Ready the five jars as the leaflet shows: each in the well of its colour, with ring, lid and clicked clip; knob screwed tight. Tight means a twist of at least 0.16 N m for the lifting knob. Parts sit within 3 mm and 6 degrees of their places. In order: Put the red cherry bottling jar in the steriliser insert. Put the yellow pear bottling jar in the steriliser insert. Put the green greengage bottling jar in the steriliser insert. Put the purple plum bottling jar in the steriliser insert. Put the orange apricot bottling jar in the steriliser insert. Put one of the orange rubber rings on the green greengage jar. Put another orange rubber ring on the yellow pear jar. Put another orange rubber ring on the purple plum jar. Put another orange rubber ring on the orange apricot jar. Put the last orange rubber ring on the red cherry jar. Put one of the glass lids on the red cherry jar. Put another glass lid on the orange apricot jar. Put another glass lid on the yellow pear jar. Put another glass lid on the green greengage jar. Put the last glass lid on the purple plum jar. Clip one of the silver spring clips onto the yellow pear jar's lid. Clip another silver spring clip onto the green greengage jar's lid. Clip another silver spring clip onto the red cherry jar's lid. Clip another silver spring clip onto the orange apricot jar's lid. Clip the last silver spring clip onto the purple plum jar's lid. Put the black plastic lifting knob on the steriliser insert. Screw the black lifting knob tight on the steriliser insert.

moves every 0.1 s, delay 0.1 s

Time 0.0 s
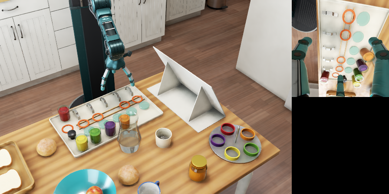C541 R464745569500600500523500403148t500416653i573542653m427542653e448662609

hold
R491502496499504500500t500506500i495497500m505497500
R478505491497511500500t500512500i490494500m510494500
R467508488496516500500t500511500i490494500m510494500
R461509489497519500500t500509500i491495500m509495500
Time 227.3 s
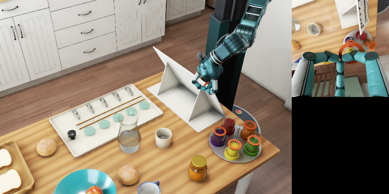C541 R566714510500600500598500483008t500489636i511507636m490506636e610679563

R534542498499510500500m504500498
R531544508499511500500m504500498
R529545514500511499500m504500498
R527545518500511499500m504500498
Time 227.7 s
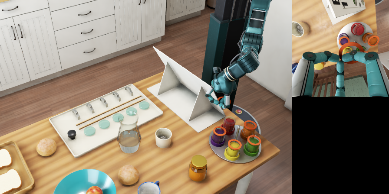C541 R581732508500600500595500469008t500489636i511507636m490506636e619690564

R525545521500511500500m504500498
R523545522501511500500m504500498
R519544521501510500500m504500498
R511537514m504500497
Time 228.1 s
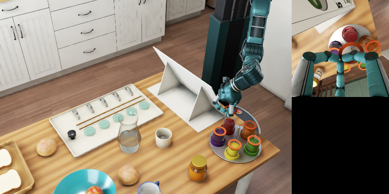C541 R592751517500600500589500454008t500489636i511507636m490506636e625707571

R505529507500502499500m504500497
R501516501m504500498
Rm504500498
Rm504500498
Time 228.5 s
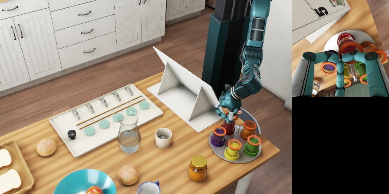C541 R595764521500600500586500449008t500489636i511507636m490506636e627713575

Rm504500498
R500500500m504500498
R499505500m504500498
R498511500m504500498
R498512500m504500498
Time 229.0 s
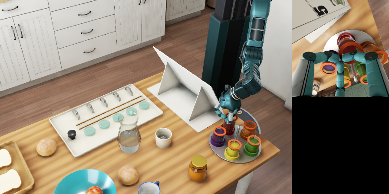C541 R594764520500600500586500449008t500489636i511507636m490506636e627713575

R499510500m504500498
R500505500m504500498
Rm504500498
Rm504500498
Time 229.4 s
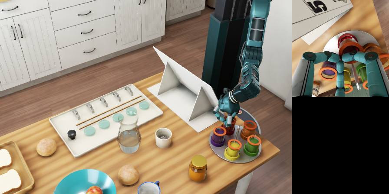C541 R594769520501600500586500449008t500489636i511507636m490506636e627713575

Rm504500498
Ri495497497m503500499
Ri498499499m501500500
R500499500t500499500i501500500m499500500
R500498500i501501500m499501500
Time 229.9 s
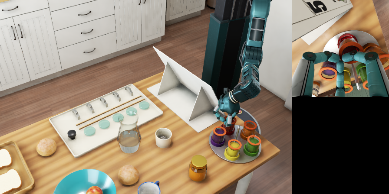C541 R594769520501600500586500449008t500489636i511507637m490506636e627713575

R500497500t500497500i502501500m498501500
R500489500t500494500i505503500m495503500
R499478499i504502500m495503500
R494467493500497501500
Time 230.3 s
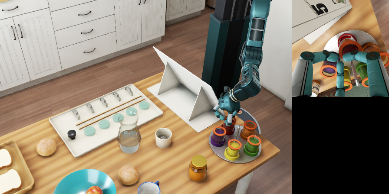C541 R594765520500600500586500449015t500484636i515508636m487508636e627713575

R488460488500495500500t500498500
R483456485500494500500t500499501
R479456486501493500500
R476456490500493500500
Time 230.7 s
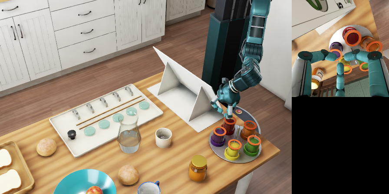C541 R589748515500600500590500456021t500481636i516509637m484509636e624706570

R475456495500494500500
R473456500500495500500
R472457503500494500500
R471459507500494500500
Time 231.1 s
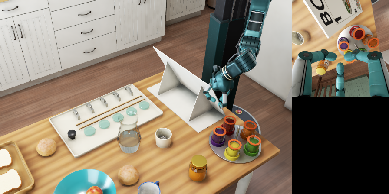C541 R577729514500600501593500464021t500481637i516509637m484509636e617694566

R470460511500494500500
R470466518500493500500
R472472523500492500500
R478482523500493501500
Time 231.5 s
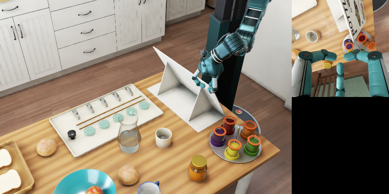C541 R565714519501600501596500474021t500481637i516509637m484509636e609686566

R484489519500495501500
R492495511500497500500
hold
hold
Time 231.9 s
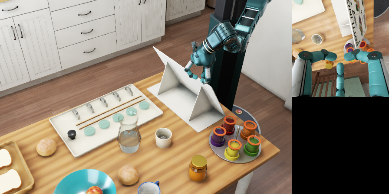C541 R559709526500600500598500480021t500481637i516509637m484509636e604688569

hold
B499500501
B497500504
B493500510
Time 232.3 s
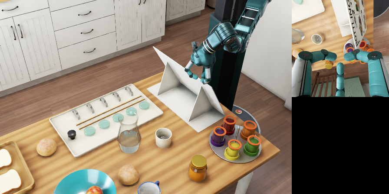C541 R559709526500600500598500480021t500481637i516509637m484509636e604688569

B488500516
B483500521
B479500526
R500500501 B475499532
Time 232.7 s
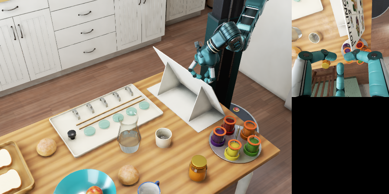C541 R563709526500600500599500484021t500481637i516509637m484509636e606688572

R501500500 B471499538
B468499542
B464499546
B460498552
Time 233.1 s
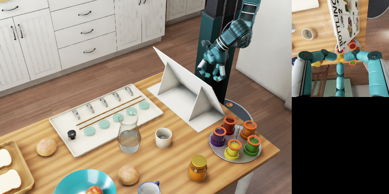C541 R572709530500600500600500495021t500481637i516509637m484509636e610688580

B456498557
B453497560
B451497564
R500500500 B448497567
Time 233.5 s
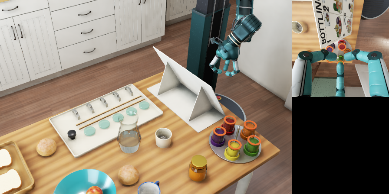C541 R588709539500600500599500514021t500481637i516509637m484509636e615688593

B445496570
R500500500 B442496575
B440496577
B438495579
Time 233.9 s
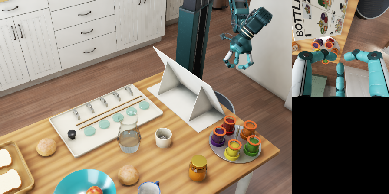C541 R602710550500600500595500532021t500481637i516509637m484509636e618688611

B437495582
B435495583
B434495584
B433494587
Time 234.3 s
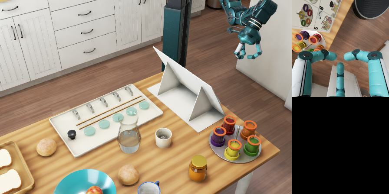C541 R617709571500600500582500557021t500481637i516509637m484509636e617688631

B433494587
R500500500 B433494586
B433494585
B432494586
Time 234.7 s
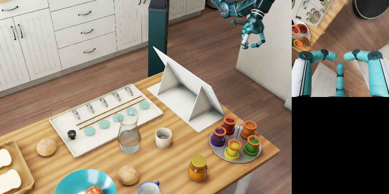C541 R626709594500600500565500576021t500481637i516509637m484509636e610688652

B433494585
B434494584
B435494583
B436494580
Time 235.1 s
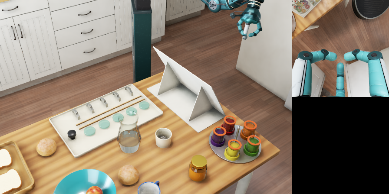C541 R628709618500600500543500590021t500481637i516509637m484509636e598688670

B438495578
B441495575
B443495573
B445495570
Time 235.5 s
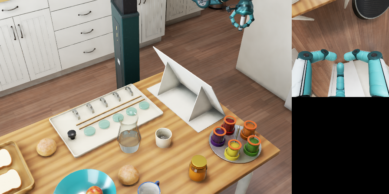C541 R625709637500600500523500597021t500481637i516509637m484509636e583688684

B447496565
R500500499 B450496560
B453497556
B456497552
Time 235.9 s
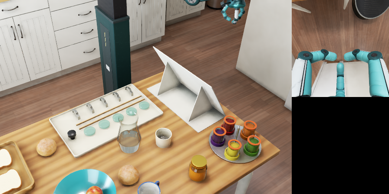C541 R618709658500600500500500600021t500481637i516509637m484509636e568688692

B460497548
R501501500 B464498543
B467498536
R501501499 B471499532
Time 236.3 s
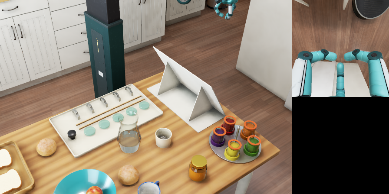C541 R611709670500600500484500599021t500481637i516509637m484509636e555688697

B475499527
B479499522
B483499517
R500500500 B487499512
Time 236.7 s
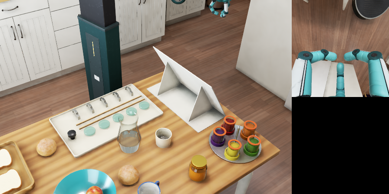C541 R605709676500600500475500597021t500481637i516509637m484509636e547688698

B492500508
B496500505
R501500500 B496500501
B490500498
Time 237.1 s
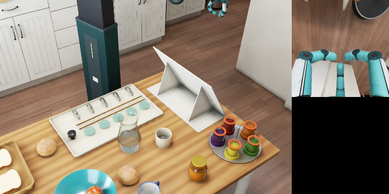C541 R603709676500600500474500596021t500481637i516509637m484509636e544688697

B480500491
B470500483
B460501474
B451502468
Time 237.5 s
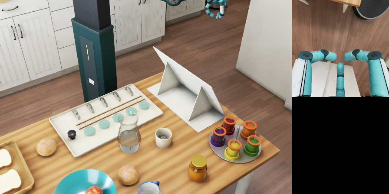C541 R599710670499600499474500597021t500481637i516509637m484509636e539688691

B444502465
R499500498 B439503465
B435503463
B431503462
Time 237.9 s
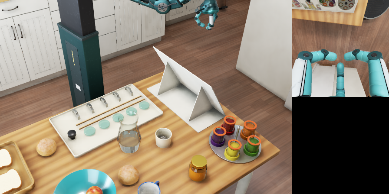C541 R581710640500600500483500598021t500481637i516509637m484509636e524688666

B430504463
B431504463
B433504466
B436503470
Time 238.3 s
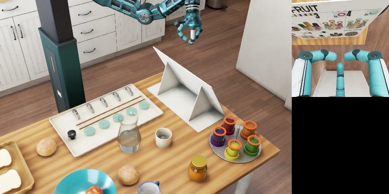C541 R555709604500600500493500600021t500481637i516509637m484509636e501688636

B441503473
B448502477
R501500502 B456502481
B465502485
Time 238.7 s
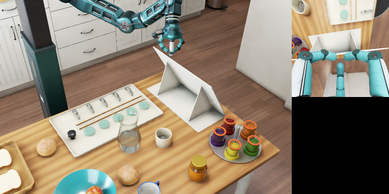C541 R528709574500600500503500600021t500481637i516509637m484509636e479688614

B475502489
B485501496
hold
hold
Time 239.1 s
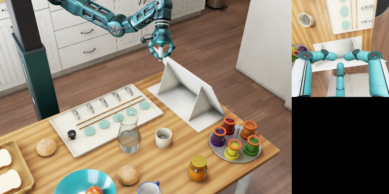C541 R518709565500600500506500600021t500481637i516509637m484509636e469688604

hold
hold
hold
hold
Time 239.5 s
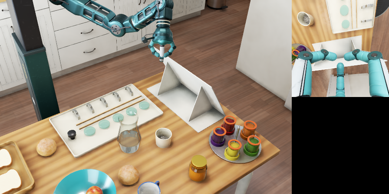C541 R519710566500600500505500600021t500481637i516509637m484509636e469688605

hold
hold
R494507494500502500500 B500500500
R485515487500504500500
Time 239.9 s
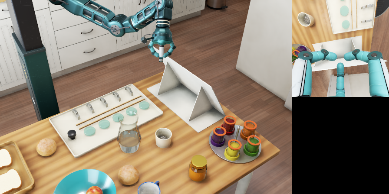C541 R519710566500600500506500600021t500481637i516509637m484509636e469688604

R475523479500507500500
R469528476500509500500
R465531475500510500500
R464530476500511500500
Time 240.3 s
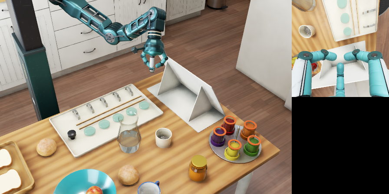C541 R508720557500600500517500599021t500481637i516509637m484509636e463697600

R462530476500512500500
R461529477500512501500
R460528478500513501500
R459527480500514500500
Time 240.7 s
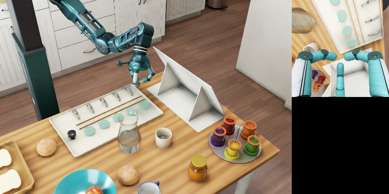C541 R492733546500600500534500594021t500481637i516509637m484509636e453708596

R458527481500515500500
R457526481500515500500
R456526482500516501500
R456526482500516501500
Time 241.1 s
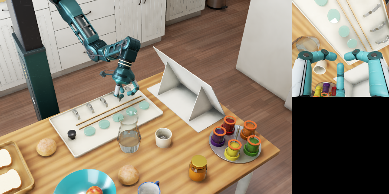C541 R474744537500600500554499584021t500481637i516509637m484509636e442716592

R456525482499516501500
R456525483499516500500
R457525483500516500500
R457525483500516500500
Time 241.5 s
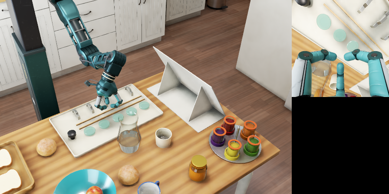C541 R455755530500600500572500569021t500481637i516509637m484509636e431722590

R458524483500516501500
R460523484500515501500
R468518487499512500500
R477513491499509500500
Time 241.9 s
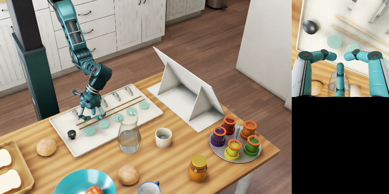C541 R440764523500600501585500553021t500481637i516509637m484509636e422724587

R488507495
hold
hold
hold
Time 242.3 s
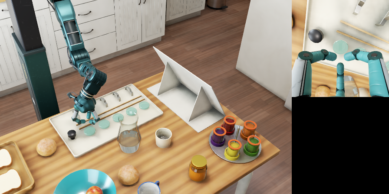C541 R433768520500600500589500546021t500481637i516509637m484509636e420724586

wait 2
Rt500492506i507504506m493504506
Rt500476514i524514516m476514516
Rt500454517i541523517m460523517
Rt500447509i547527509m453527509
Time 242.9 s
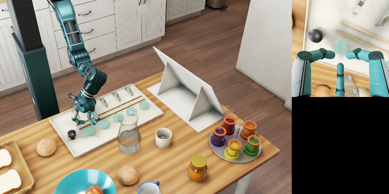C541 R434768520500600500589500546039t500472644i524514644m476514644e420724586

Rt500463502i532519501m468519501
Rt500479497i519511497m481511497
hold
hold
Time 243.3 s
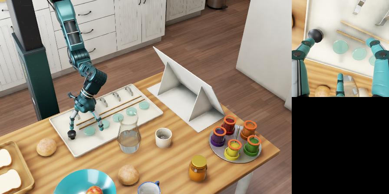C541 R434768520500600500589500546144t500420654i569540653m431540653e420724586

hold
R500506500t500504500i498499500m502499500
R500512500t500515500i493496500m507496500
R500514501t500513500i490494500m511494500
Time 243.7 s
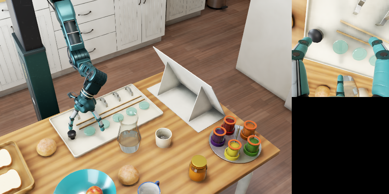C541 R434769520500600500589500546148t500417652i572542653m428542652e420725586

R500512501t500509500i490494500m510494500
R500507500t500505500i491495500m510494500
R500503500t500504500i490494500m510494500
Rt500505500i490494500m510494500
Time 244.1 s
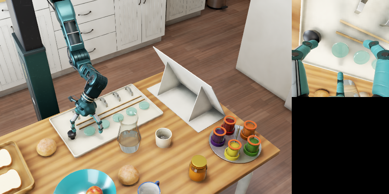C541 R434773520500600500589501546121t500431653i560535653m441534653e419725587

Rt500506500i490494500m510494500
Rt500508500i490494500m510494500
Rt500508500i490494500m510494500
Rt500508500i490494500m510494500
